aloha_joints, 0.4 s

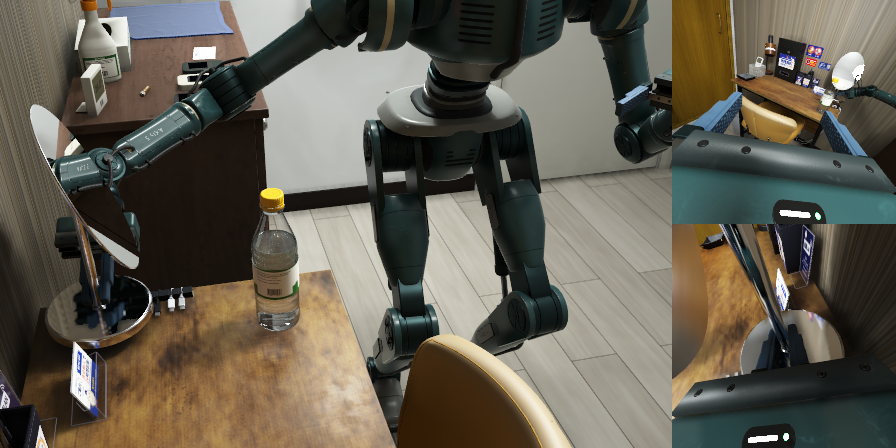R joints -27 49 44 71 -74 44 -64, 366 -702 60, 88 -7 -46, -7 -100 0, 13. L joints 9 18 3 132 -101 66 -34, 422 100 279, 49 -87 -7, -87 -48 -5, 110. Torso joints 323. Camera 1169 -540 670, -82 19 -55, 22 98 0
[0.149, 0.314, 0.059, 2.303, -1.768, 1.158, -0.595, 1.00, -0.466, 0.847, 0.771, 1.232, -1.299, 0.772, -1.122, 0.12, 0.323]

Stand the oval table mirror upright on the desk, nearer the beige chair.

[0.147, 0.314, 0.061, 2.304, -1.766, 1.158, -0.596, 1.00, -0.605, 0.777, 0.710, 1.591, -1.497, 0.578, -0.814, 0.00, 0.323]
